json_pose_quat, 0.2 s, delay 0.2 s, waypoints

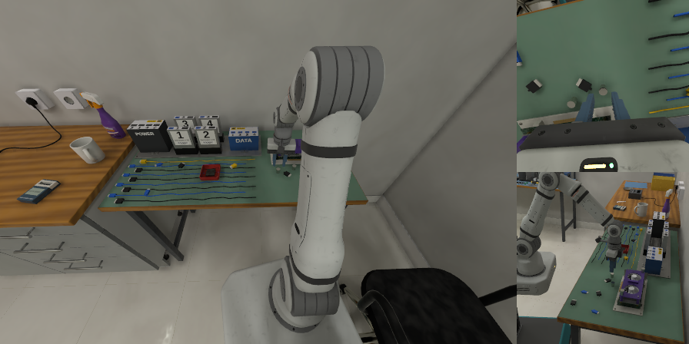R 523 -94 60, 0 0 -100, 31 95 0, 31. Camera 2 131 590, 67 -17 -72, -24 -97 0
{"arm": {"position": [0.523, -0.094, 0.060], "rotation": [0.002, 0.154, 0.988, -0.001], "gripper": 0.031}}

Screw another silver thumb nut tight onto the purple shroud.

{"arm": {"position": [0.522, -0.094, 0.048], "rotation": [0.002, 0.094, 0.996, -0.001]}}
